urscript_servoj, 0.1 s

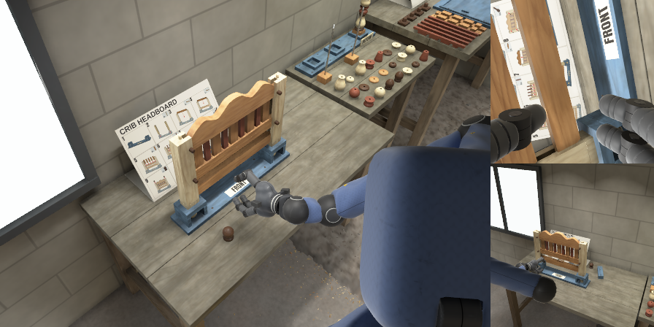R joints 58 65 -105 127 29 -53 -98, 721 -275 864, 87 12 -47, -48 21 -85, 48, tips 0 -36 177, 15 34 178, -15 35 178. Torso joints 729. Base. Camera 46 190 1889, 55 -39 -74, -58 -82 1
servoj([1.0192, 1.1422, -1.8274, 2.2240, 0.5137, -0.9170, -1.7044])
rq_move(174)
set_thumb([0.000, -0.036, 0.177])
set_index([0.015, 0.034, 0.178])
set_middle([-0.015, 0.035, 0.178])
set_torso([0.729])
set_base([0.000, 0.000, 0.0000])

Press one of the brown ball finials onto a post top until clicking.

servoj([1.0996, 1.1631, -1.7828, 2.2369, 0.0926, -0.9712, -1.2931])
set_thumb([0.000, -0.036, 0.176])
set_index([0.015, 0.035, 0.178])
set_base([0.000, 0.000, -0.0002])
